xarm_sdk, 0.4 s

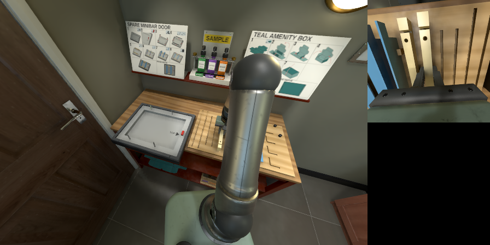R 466 -129 56, 0 0 -100, 36 93 0, 19. Base. Camera 10 145 697, 65 -4 -75, -6 -100 0
arm.set_servo_cartesian([466.0, -128.6, 55.9, -179.9, -0.2, 158.6])
arm.set_gripper_position(149)
base.move(0.0, 0.0, 0.0)

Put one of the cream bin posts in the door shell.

arm.set_servo_cartesian([495.4, -72.5, 108.2, -180.0, 0.0, 148.8])
arm.set_gripper_position(3)
base.move(0.1, 0.0, 0.0)
